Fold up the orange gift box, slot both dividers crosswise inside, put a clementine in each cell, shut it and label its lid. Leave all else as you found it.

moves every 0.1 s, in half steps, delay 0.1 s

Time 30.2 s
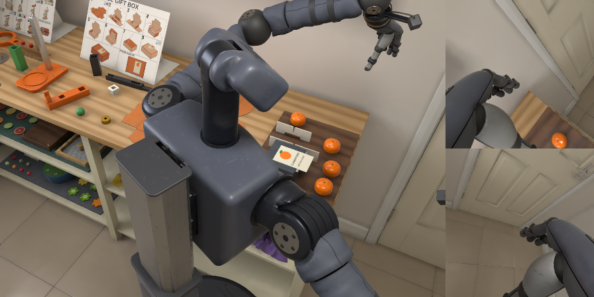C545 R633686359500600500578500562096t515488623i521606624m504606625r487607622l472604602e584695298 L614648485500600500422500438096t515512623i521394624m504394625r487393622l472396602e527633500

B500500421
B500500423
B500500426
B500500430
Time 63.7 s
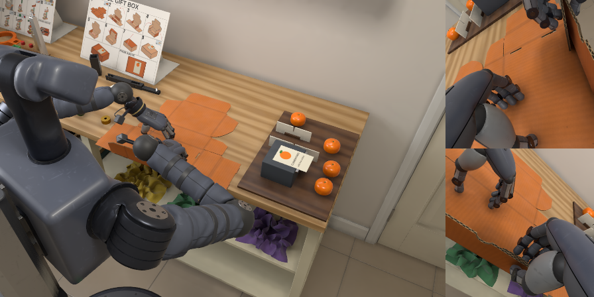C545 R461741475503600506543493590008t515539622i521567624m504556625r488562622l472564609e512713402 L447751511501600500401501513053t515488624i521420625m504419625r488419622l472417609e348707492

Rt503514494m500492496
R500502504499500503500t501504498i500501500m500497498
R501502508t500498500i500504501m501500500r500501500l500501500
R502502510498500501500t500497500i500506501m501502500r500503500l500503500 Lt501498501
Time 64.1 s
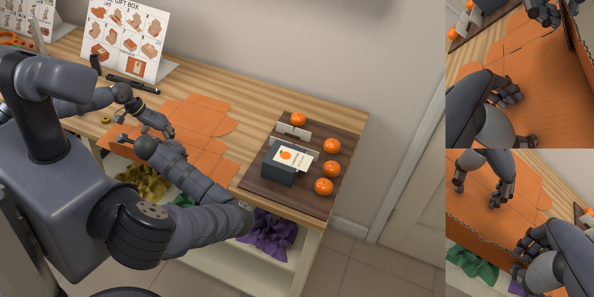C545 R461741476503600506543493590008t514538622i521565623m504557625r488562622l472564609e512713402 L447751511501600501401501513053t515488624i521420625m504419625r488419622l472417609e348707492

R504502509496500501500t500498500r500503500l500503500
R504502509i500499500m500502500
R504500509i500496500r500501500l500501500 Lm500501500
R504500509498500501500t501502500i500494500
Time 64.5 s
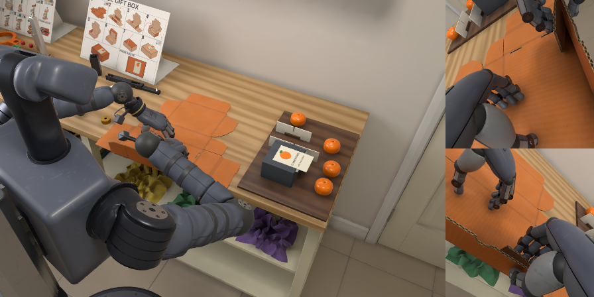C545 R462741477502600505543495590016t514533622i521568624m504560625r488565622l472567609e512712403 L447751511500600501401500513052t515487625i521420625m504419625r488419622l472417609e348707492

R504498509t501499500i500498500m500503500r500504500l500504500 Lm500502500
R504476511498500501500t502486501i500510501m500515500r500511500l500513500
R505450513t502482501i500514501m500515500r500511500e504474522 Lt501498499
R505438513t502483500i500513501m500512500r500508500e506468526 Li500499500
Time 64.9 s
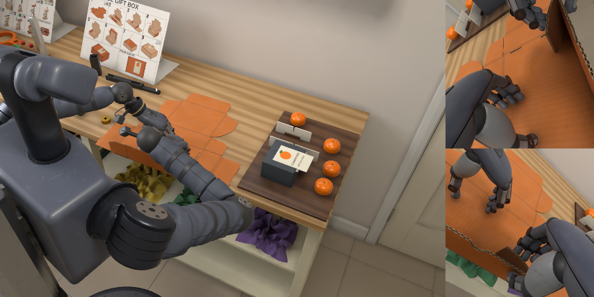C545 R462737479501600503543496590032t515524624i521571625m504570625r488573622l472576610e512711404 L447751511500600501401500513052t515487625i521420625m504419625r488419622l472417609e349707492

R504442511t501489500i500504500e502472523
R505466507t499499500 Lt501498500m500502501
Rt499504500
Ri500499500 Lm500503500
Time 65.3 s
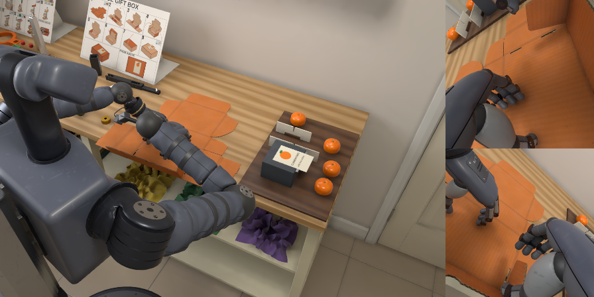C545 R463727480501600503543496590051t516512624i521578625m504577625r488578622l472580609e513705409 L447751511501600500401501513053t515487624i521420625m504419625r488419622l472417609e348707492

hold
R499502503 Lm500503501
hold
Rm500499500r500499500 Li500498501m500502501r500499500l500499500
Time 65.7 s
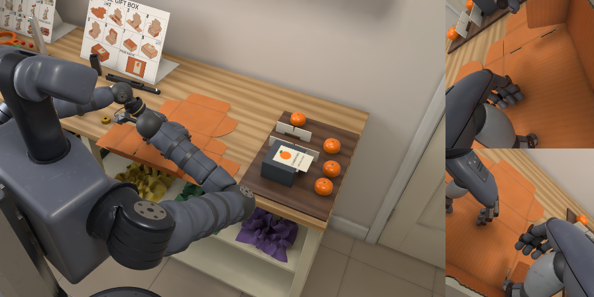C545 R463728480501600503543496590047t515516624i521578625m504577625r488578622l472580609e513705409 L447751511501600501401500513052t515487624i521420625m504419625r488419622l472417609e348707492

R526494494503500507500t500504500i500499500r500498500l500498500 L499502492499490503500t501508501i500488500m500493501r500491500l500492499
R564486482509496518500t500513499i500494500m500497500 L507480480500474500500t501509501i500486500m499491501
R588480472514494525500t500505500i500498500m500499500 L517470466500460500500t500508500m500490500
R595476468517494528500t501513498i500492499m500495499e571502389 L521476455501448502500t499503499i500499499m500496499
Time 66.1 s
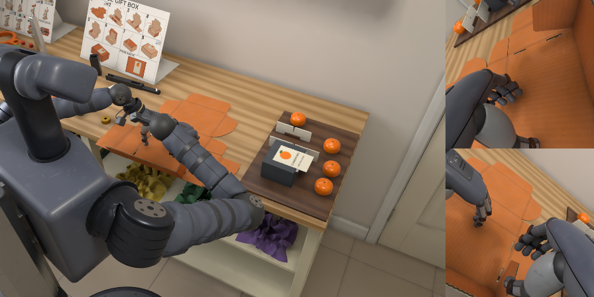C545 R472726478493599508542496591037t515523624i521574625m504575625r488576622l472578609e519707402 L448749509501600500400501500069t516495625i521408626m504412626r488411622l472410608e347707492

R592480471518496530500t500494501i500501500m499500500e560498384 L522488453499442503500i500503500
R591486480517496532500m500501500 L521492455498440501500i500503500l500499500
R592494499514498537500 L520502462500444500500
R589506519516500545500 L517520466500450500500
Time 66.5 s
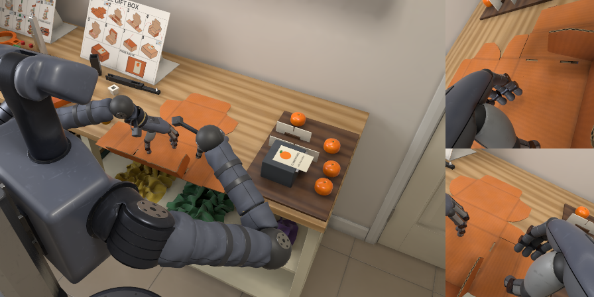C545 R491721473469593519540494592040t515520624i521574625m504575625r488576622l472578609e532707377 L453746499500600500409500458071t515496624i521410625m504410625r488410622l472408608e351713488

R584518538515502550500 L512532476500466500500
R577524549513504551500 L505534490
R552520540511504539500 L500524500504498499500
R520510518 L496512500509500496500
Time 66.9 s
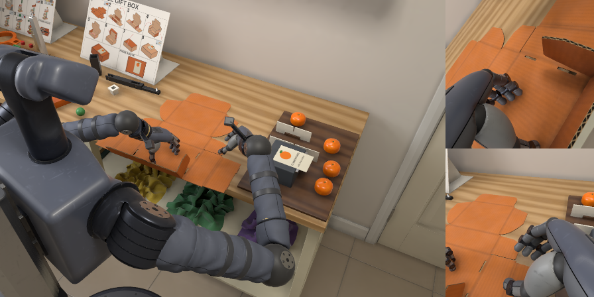C545 R508724482439573529542500591042t515518624i521575625m504575625r488576622l472578609e533709368 L455751494501600500420501441071t515496624i521410625m504411625r488410622l472408608e356722482

L495512498513500495500
L495512498515500494500t500499501
L495512498517500493500
L495512498517500493500
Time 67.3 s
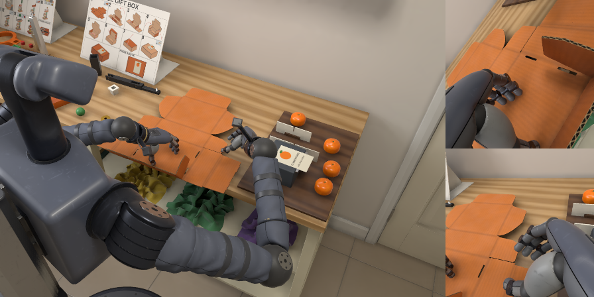C545 R509724483436571530543500590042t515518624i521575625m504575625r488576622l472578609e532710368 L455751494505599510420510441071t515496624i521410625m504411625r488410622l472408608e354723480

L496512500516502492500m500499501
L496514500516502492500
L496514500517500493500m500498501
L496514500517500493500
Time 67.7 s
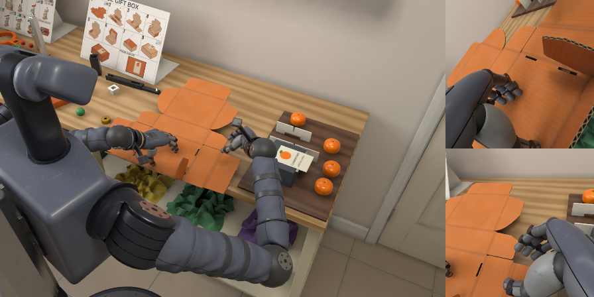C545 R509725483436571530543500590042t515518624i521575625m504575625r488576622l472578609e532710368 L454750493511597522421522443070t515496625i521410625m504411625r488410622l472408608e351724477

R501502504 L496514501516500492500
L496514501516500492500
L499514503511502496500
L500514504506502498500m499498500
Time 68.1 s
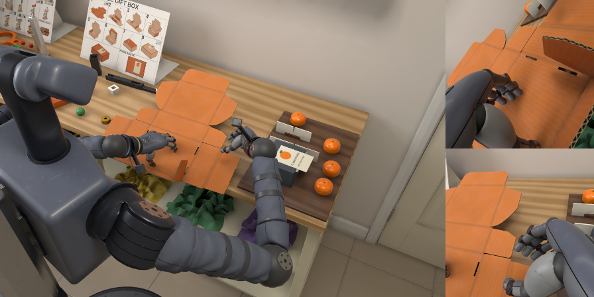C545 R509725483436571530543500590042t515518624i521575625m504575625r488576622l472578609e532710368 L454750493517593533423533446070t515496625i521410625m504411625r488410622l472408608e348725473

hold
hold
R507504512485512517500t500495500i500505500m500505500r500505500l500505500
R513508523468526534500 Lt500499499
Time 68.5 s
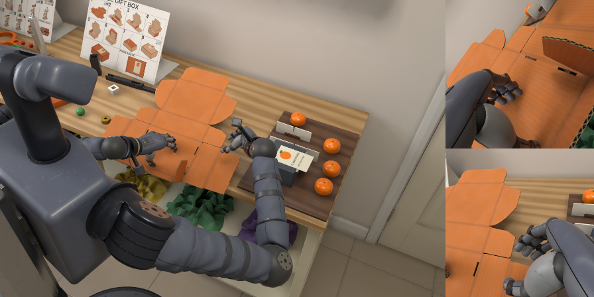C545 R509725483436570530544502590042t515518624i521575625m504576625r488576622l472578609e532710368 L454750493517592534423534447070t515496625i521410625m504411625r488410622l472408608e347726472

R516510526463530538500i500504500
R516512524462528536500 Lm500497501
R515512522462528536500
R515510522462528536500 Lt500499501
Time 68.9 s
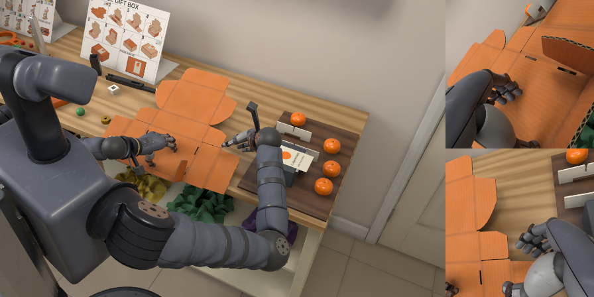C545 R512726488423558528556540573051t515514624i521580625m504580625r488581622l472583609e531708377 L454750493517592534423534447071t515496624i521410625m504410625r488410622l472408608e347726472

R515510522463528538500
R516512524463528538500
R514514525464528535500
R511518528464528533500 Lm500497500
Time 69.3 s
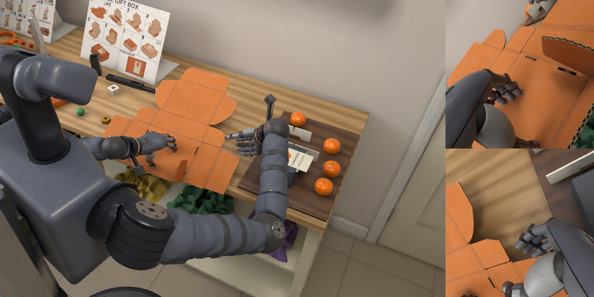C545 R514728493415542531552573545051t515514624i521580625m504580625r488581622l472583609e529705387 L454750493517592534423534446070t515496624i521410625m504410626r488410622l472408608e347726472

R503534542468524529500
R492546552477518524500t500502500i500498500m500498500r500497500l500497500
R476540548490508519500t500506499m500499500
R463522538499498515500t500502500m500498500
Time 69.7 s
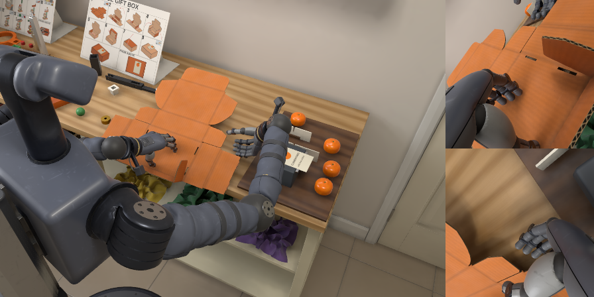C545 R514735502412530537540590520050t515515624i521579625m504579625r488579622l472581609e524702399 L454750493517592534423534446071t515496624i521410625m504410625r488410622l472408608e347726472

R460510529504494516500t500506500i500497500
R462504523506496515500t500499500i500499500
R475504514504498509500
Ri500501500
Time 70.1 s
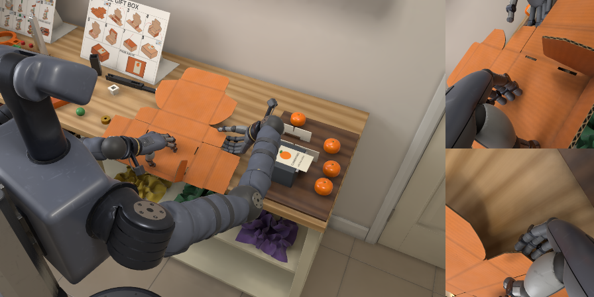C545 R505736507408519535528593524044t515518624i521577625m504578625r488578622l472580609e517703407 L454750493517592534423534446071t515496624i521410625m504410625r488410622l472408608e347726472

Lm500498500
hold
R501498502t500502500i500498500m500497500r500498500l501498500
R497482499502496510500t500507500i500497500m500499500
R493464494505492519500t500502500i500498500m500498500l500498500e507492497 Lm500498501
